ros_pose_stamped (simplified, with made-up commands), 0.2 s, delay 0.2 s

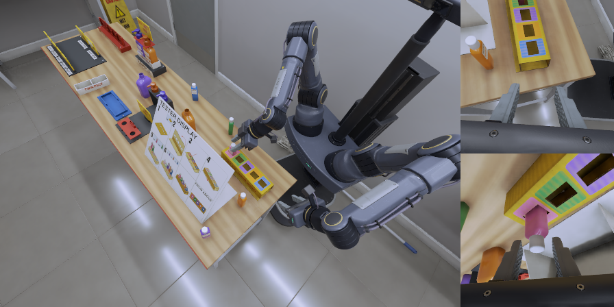R 531 -96 112, 49 -27 -83, 46 89 -1, 38. L 471 213 150, 0 -63 -78, -100 0 0, 46. Base. Camera 782 328 841, -25 -46 -85, -91 41 5
right_pose: {position: {x: 0.5314, y: -0.0958, z: 0.1118}, orientation: {x: 0.226, y: 0.928, z: -0.077, w: 0.285}}
right_gripper: {position: 0.0384}
left_pose: {position: {x: 0.4706, y: 0.2132, z: 0.1496}, orientation: {x: 0.666, y: -0.668, z: 0.236, w: 0.235}}
left_gripper: {position: 0.0457}
base: {forward: 0.0000, left: 0.0000, turn_left: 0.000}

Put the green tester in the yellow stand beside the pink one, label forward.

right_pose: {position: {x: 0.5167, y: -0.1178, z: 0.1439}, orientation: {x: 0.097, y: 0.968, z: -0.090, w: 0.213}}
right_gripper: {position: 0.0456}
left_pose: {position: {x: 0.5292, y: 0.2118, z: 0.1679}, orientation: {x: 0.769, y: -0.568, z: 0.230, w: 0.182}}
